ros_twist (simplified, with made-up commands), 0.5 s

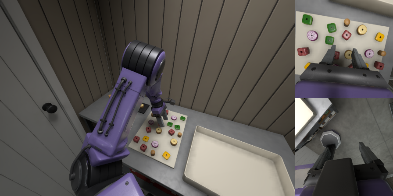R 374 -403 356, 0 0 -100, 0 -100 0, 94. L 457 402 91, 17 -33 -93, -89 -46 -1, 51. Base. Head 55 36. Camera 101 71 619, 46 66 -59, 82 -58 0

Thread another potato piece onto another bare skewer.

right_twist: {linear: {x: 0.000, y: 0.000, z: 0.000}, angular: {x: 0.00, y: 0.00, z: 0.00}}
right_gripper: {position: 0.094}
left_twist: {linear: {x: -0.015, y: -0.137, z: -0.032}, angular: {x: 0.00, y: 0.00, z: -0.26}}
left_gripper: {position: 0.051}
cmd_vel: {linear: {x: 0.000, y: 0.000}, angular: {z: 0.000}}
head: {pan: 0.00, tilt: 0.00}
